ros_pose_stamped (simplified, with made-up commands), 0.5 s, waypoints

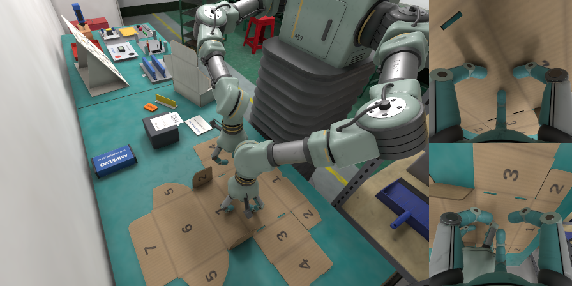R 470 116 81, -5 8 -100, -93 36 8, 30, tips 0 -23 133, 20 11 133, -20 12 132. L 512 220 2, 1 -1 -100, 100 0 1, 49, tips 0 31 133, 28 -17 132, -30 -15 132. Base. Camera 782 461 655, -39 -57 -72, -84 54 3
right_pose: {position: {x: 0.4702, y: 0.1157, z: 0.0810}, orientation: {x: -0.562, y: 0.826, z: 0.049, w: 0.002}}
right_gripper: {position: 0.0302}
right_thumb: {thumb_x: 0.0000, thumb_y: -0.0234, thumb_z: 0.1330}
right_index: {index_x: 0.0198, index_y: 0.0112, index_z: 0.1326}
right_middle: {middle_x: -0.0199, middle_y: 0.0118, middle_z: 0.1324}
left_pose: {position: {x: 0.5120, y: 0.2205, z: 0.0025}, orientation: {x: 0.706, y: 0.708, z: 0.000, w: 0.005}}
left_gripper: {position: 0.0492}
left_thumb: {thumb_x: 0.0000, thumb_y: 0.0314, thumb_z: 0.1328}
left_index: {index_x: 0.0279, index_y: -0.0169, index_z: 0.1322}
left_middle: {middle_x: -0.0302, middle_y: -0.0149, middle_z: 0.1323}
base: {forward: 0.0000, left: 0.0000, turn_left: 0.000}

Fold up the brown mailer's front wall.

right_pose: {position: {x: 0.3532, y: 0.1509, z: 0.0526}, orientation: {x: -0.653, y: 0.757, z: -0.018, w: 0.021}}
right_gripper: {position: 0.0300}
right_index: {index_x: 0.0203, index_y: 0.0117, index_z: 0.1333}
right_middle: {middle_x: -0.0205, middle_y: 0.0119, middle_z: 0.1328}
left_pose: {position: {x: 0.5086, y: 0.2231, z: -0.0125}, orientation: {x: 0.706, y: 0.708, z: 0.000, w: 0.002}}
left_gripper: {position: 0.0610}
left_thumb: {thumb_x: 0.0000, thumb_y: 0.0331, thumb_z: 0.1343}
left_index: {index_x: 0.0375, index_y: -0.0224, index_z: 0.1382}
left_middle: {middle_x: -0.0337, middle_y: -0.0181, middle_z: 0.1376}
